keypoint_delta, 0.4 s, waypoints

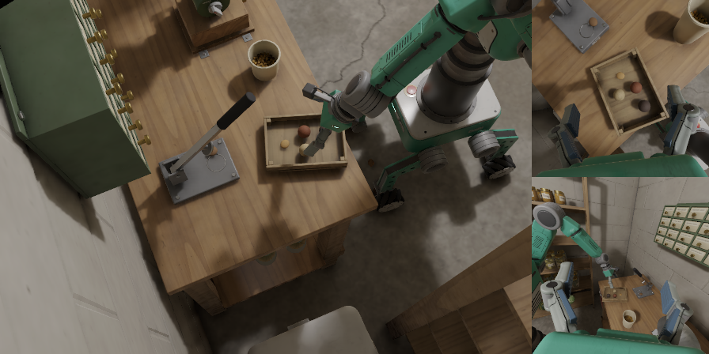R 51 880 1011, 0 10 -100, -99 10 1, 116. L 55 1283 571, -48 87 8, 17 0 99, 116. Camera 1425, -4 94 33, 100 4 0

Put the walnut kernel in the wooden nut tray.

done
